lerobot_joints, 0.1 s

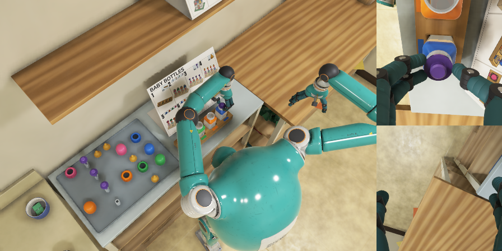R joints 84 146 -58 135 128 -96 -26, 150 -429 281, 0 0 -100, 75 66 0, 126, tips 0 -75 146, 12 74 147, -12 74 147. L joints 110 4 -82 55 -74 85 84, 425 -173 134, -4 -1 -100, 98 20 -4, 31, tips 0 25 146, 12 -24 146, -12 -23 146. Torso joints 487. Base. Camera -221 445 1453, 41 -27 -87, -52 -85 2
{"right_j1.pos": 84.4, "right_j2.pos": 145.8, "right_j3.pos": -57.9, "right_j4.pos": 135.5, "right_j5.pos": 128.0, "right_j6.pos": -95.5, "right_j7.pos": -26.2, "right_grip.pos": 100, "right_thumb_x.pos": 0.0, "right_thumb_y.pos": -74.9, "right_thumb_z.pos": 145.6, "right_index_x.pos": 11.5, "right_index_y.pos": 73.6, "right_index_z.pos": 146.7, "right_middle_x.pos": -11.5, "right_middle_y.pos": 73.6, "right_middle_z.pos": 146.7, "left_j1.pos": 110.4, "left_j2.pos": 4.1, "left_j3.pos": -82.1, "left_j4.pos": 55.2, "left_j5.pos": -73.9, "left_j6.pos": 85.2, "left_j7.pos": 83.6, "left_grip.pos": 24, "left_thumb_x.pos": 0.0, "left_thumb_y.pos": 24.7, "left_thumb_z.pos": 145.7, "left_index_x.pos": 11.5, "left_index_y.pos": -23.8, "left_index_z.pos": 146.3, "left_middle_x.pos": -11.5, "left_middle_y.pos": -22.6, "left_middle_z.pos": 146.4, "t1.pos": 486.6, "forward.pos": 0.0, "left.pos": 0.0, "turn_left.pos": 0.0}

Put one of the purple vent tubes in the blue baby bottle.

{"right_j1.pos": 84.4, "right_j2.pos": 145.8, "right_j3.pos": -57.9, "right_j4.pos": 135.5, "right_j5.pos": 128.0, "right_j6.pos": -95.5, "right_j7.pos": -26.2, "right_grip.pos": 100, "right_thumb_x.pos": 0.0, "right_thumb_y.pos": -74.9, "right_thumb_z.pos": 145.6, "right_index_x.pos": 11.5, "right_index_y.pos": 73.6, "right_index_z.pos": 146.8, "right_middle_x.pos": -11.5, "right_middle_y.pos": 73.6, "right_middle_z.pos": 146.8, "left_j1.pos": 110.4, "left_j2.pos": 4.1, "left_j3.pos": -82.2, "left_j4.pos": 55.3, "left_j5.pos": -74.0, "left_j6.pos": 85.2, "left_j7.pos": 83.6, "left_grip.pos": 13, "left_thumb_x.pos": 0.0, "left_thumb_y.pos": 21.8, "left_thumb_z.pos": 145.0, "left_index_x.pos": 11.5, "left_index_y.pos": -21.7, "left_index_z.pos": 145.8, "left_middle_x.pos": -11.5, "left_middle_y.pos": -21.2, "left_middle_z.pos": 146.0, "t1.pos": 486.4, "forward.pos": 0.0, "left.pos": 0.0, "turn_left.pos": 0.0}
